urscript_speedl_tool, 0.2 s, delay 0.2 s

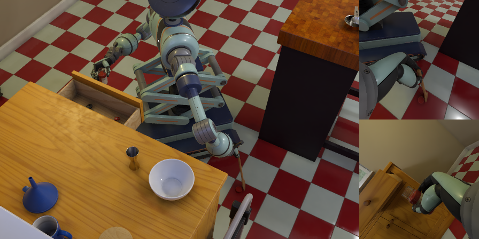R -401 1469 1521, 27 1 -96, -96 -5 -27, 36, tips 15 21 124, 20 72 125, 4 72 126, -12 72 122. L 333 1817 1247, 57 82 -11, 27 -31 -91, 0, tips 16 -48 120, 22 -68 129, 4 -57 125, -10 -43 56. Camera 2081, 0 77 64, 100 0 0

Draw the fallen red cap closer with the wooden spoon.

speedl(in_tool([0.000, 0.000, 0.000, 0.00, 0.00, 0.00]), a=5) # right
rq_move(199) # right
set_thumb([0.000, 0.000, 0.000]) # right
set_index([0.000, 0.000, 0.000]) # right
set_middle([0.000, 0.000, 0.000]) # right
set_ring([0.000, 0.000, 0.000]) # right
speedl(in_tool([-0.026, 0.025, 0.001, -0.13, -0.06, 0.27]), a=5) # left
rq_move(255) # left
set_thumb([0.000, 0.000, 0.000]) # left
set_index([0.000, 0.000, 0.000]) # left
set_middle([0.000, 0.000, 0.000]) # left
set_ring([0.000, 0.000, 0.000]) # left
